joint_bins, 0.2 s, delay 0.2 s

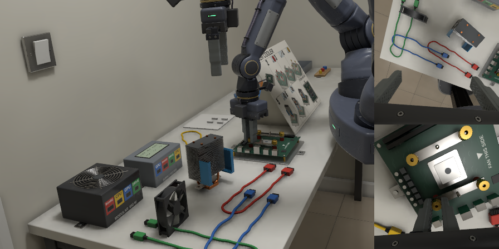R joints -40 57 -20 105 -1 29 155, 412 -19 52, 0 0 -100, -80 60 0, 14. L joints -11 13 -15 88 -17 78 0, 444 303 342, 0 0 -100, 0 -100 0, 110. Torso joints 565. Base. Camera 320 1186 500, 22 -93 -31, -98 -20 -10

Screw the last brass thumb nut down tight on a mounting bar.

129 128 129 129 124 127 122 67 128 128 128 128 128 128 128 255 128 128 128 128
